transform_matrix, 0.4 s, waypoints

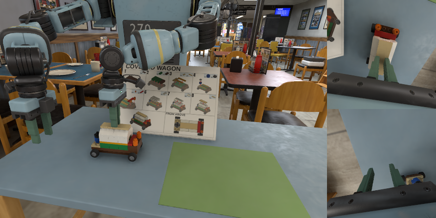R 581 -250 114, 1 -1 -100, -100 5 -1, 40. L 477 -66 116, 2 -1 -100, 100 -5 2, 13. Base. Camera 1044 137 401, -92 -7 -37, -9 100 2
right matrix: -0.046 -0.999 0.008 0.581 -0.999 0.046 -0.008 -0.250 0.008 -0.008 -1.000 0.114; gripper: 0.040
left matrix: 0.050 0.999 0.020 0.477 0.999 -0.049 -0.008 -0.066 -0.007 0.020 -1.000 0.116; gripper: 0.013
base: 0.000 0.000 0.000

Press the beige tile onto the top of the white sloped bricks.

right matrix: -0.046 -0.999 0.006 0.582 -0.999 0.046 -0.008 -0.250 0.008 -0.006 -1.000 0.112
left matrix: 0.049 0.999 0.016 0.477 0.999 -0.049 -0.002 -0.063 -0.001 0.016 -1.000 0.092
